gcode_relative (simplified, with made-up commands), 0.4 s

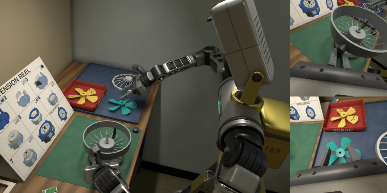R 517 -295 936, 71 22 -67, 29 -96 0, 52. L 480 149 916, 42 -71 -57, -86 -51 0, 12. Base. Camera 259 761 1670, 12 -82 -56, -97 -22 12

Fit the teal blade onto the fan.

T1 G91 G1 X0.5 Y0.8 Z-34.9
T2 G91 G1 X0.0 Y0.0 Z0.0 A0.0 B0.0 C0.0 S0.0
